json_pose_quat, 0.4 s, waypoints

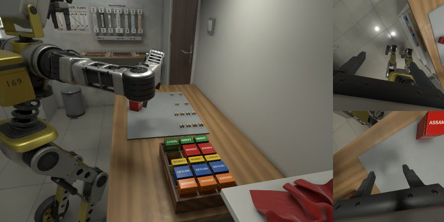R 320 -350 136, -10 18 -98, 89 46 -1, 69. L 325 240 411, 0 0 -100, 0 -100 0, 110. Base. Camera -294 -850 507, 75 47 -47, 55 -83 4
{"right": {"position": [0.320, -0.350, 0.136], "rotation": [0.092, -0.518, -0.849, -0.052], "gripper": 0.069}, "left": {"position": [0.325, 0.240, 0.411], "rotation": [0.001, -1.000, 0.000, -0.001], "gripper": 0.110}, "base": [0.000, 0.000, 0.000]}

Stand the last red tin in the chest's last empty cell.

{"right": {"position": [0.404, -0.208, 0.129], "rotation": [0.135, -0.594, -0.786, -0.102]}, "left": {"rotation": [0.000, -1.000, 0.000, -0.001]}}
